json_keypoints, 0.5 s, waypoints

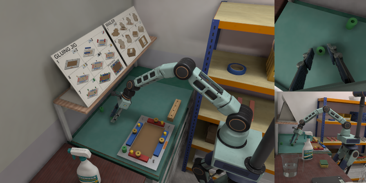R 750 40 54, 43 31 -85, 59 -80 1, 44. Base. Camera 186 829 1010, 34 -71 -62, -91 -41 -3
{"arm": {"points": [697.9, 2.9, 155.5, 730.6, 66.4, 53.8, 768.9, 14.6, 54.2]}, "base": [0.0, 0.0, 0.000]}

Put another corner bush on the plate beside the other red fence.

{"arm": {"points": [698.0, 3.0, 155.4, 743.9, 48.6, 53.9, 755.8, 32.6, 54.0]}, "base": [-0.1, 0.2, 0.000]}
